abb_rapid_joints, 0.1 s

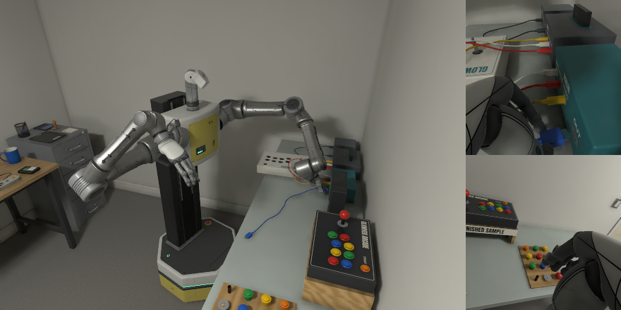R joints 4 84 49 131 -92 101 -121, 381 -382 333, 18 18 -97, 94 -33 12, 104, tips 9 -10 133, 25 112 135, 7 113 135, -11 113 131. L joints 96 38 -115 75 -98 86 8, 689 259 31, 49 18 -85, 49 -87 9, 6, tips 17 -35 122, 18 -65 123, 7 -49 67, -11 -47 60. Torso joints 641. Base. Camera 1080 -1024 904, -53 71 -47, 80 60 -1
T_ROB_R: MoveAbsJ [3.7,83.8,49.0,131.4,-92.2,100.8,-121.0], vmax, fine, tool0;
T_ROB_R: g_MoveTo 103.7;
T_ROB_R: Set_thumb [8.8,-10.0,133.1];
T_ROB_R: Set_index [24.9,112.3,134.9];
T_ROB_R: Set_middle [6.5,112.7,135.3];
T_ROB_R: Set_ring [-11.4,113.1,131.3];
T_ROB_L: MoveAbsJ [96.0,37.6,-115.1,74.9,-97.9,86.1,7.6], vmax, fine, tool0;
T_ROB_L: g_MoveTo 6.2;
T_ROB_L: Set_thumb [17.1,-34.7,121.8];
T_ROB_L: Set_index [18.4,-65.4,123.4];
T_ROB_L: Set_middle [7.0,-48.8,67.4];
T_ROB_L: Set_ring [-10.8,-46.9,60.3];
Set_torso [641.4];
Set_base [0.0,0.0,0.0];

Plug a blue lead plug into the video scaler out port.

T_ROB_R: Set_thumb [8.8,-9.9,133.1];
T_ROB_L: MoveAbsJ [95.8,37.7,-114.9,74.1,-97.6,86.0,7.3], vmax, fine, tool0;
T_ROB_L: g_MoveTo 0.0;
T_ROB_L: Set_thumb [21.2,-46.3,117.7];
T_ROB_L: Set_index [20.5,-53.4,118.6];
T_ROB_L: Set_middle [7.0,-48.8,67.5];
T_ROB_L: Set_ring [-10.8,-46.9,60.4];
